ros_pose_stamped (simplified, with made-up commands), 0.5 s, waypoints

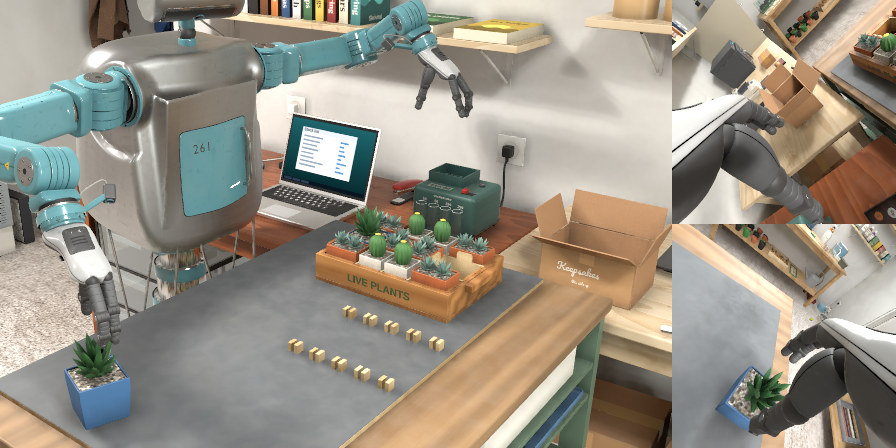R 497 -597 154, 0 1 -100, 94 -33 0, 84, tips 15 -3 125, 21 96 126, 5 96 126. L 468 400 264, 0 0 -100, -100 0 0, 96, tips 15 12 123, 21 -106 124, 4 -106 125. Base. Camera 1351 -1189 695, -55 75 -37, 80 60 1
right_pose: {position: {x: 0.4973, y: -0.5967, z: 0.1541}, orientation: {x: -0.816, y: -0.578, z: -0.003, w: 0.002}}
right_gripper: {position: 0.0841}
right_thumb: {thumb_x: 0.0151, thumb_y: -0.0030, thumb_z: 0.1245}
right_index: {index_x: 0.0212, index_y: 0.0961, index_z: 0.1257}
right_middle: {middle_x: 0.0045, middle_y: 0.0962, middle_z: 0.1255}
left_pose: {position: {x: 0.4683, y: 0.4001, z: 0.2643}, orientation: {x: -0.706, y: 0.708, z: 0.000, w: 0.002}}
left_gripper: {position: 0.0960}
left_thumb: {thumb_x: 0.0152, thumb_y: 0.0120, thumb_z: 0.1231}
left_index: {index_x: 0.0212, index_y: -0.1057, index_z: 0.1242}
left_middle: {middle_x: 0.0041, middle_y: -0.1062, middle_z: 0.1253}
base: {forward: 0.0000, left: 0.0000, turn_left: 0.000}

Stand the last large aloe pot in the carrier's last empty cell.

right_pose: {position: {x: 0.4968, y: -0.6097, z: 0.1501}, orientation: {x: -0.818, y: -0.575, z: -0.003, w: 0.002}}
right_thumb: {thumb_x: 0.0152, thumb_y: -0.0030, thumb_z: 0.1246}
right_index: {index_x: 0.0212, index_y: 0.0963, index_z: 0.1256}
right_middle: {middle_x: 0.0045, middle_y: 0.0963, middle_z: 0.1255}
left_pose: {position: {x: 0.4683, y: 0.4003, z: 0.2642}, orientation: {x: -0.707, y: 0.708, z: 0.000, w: 0.002}}
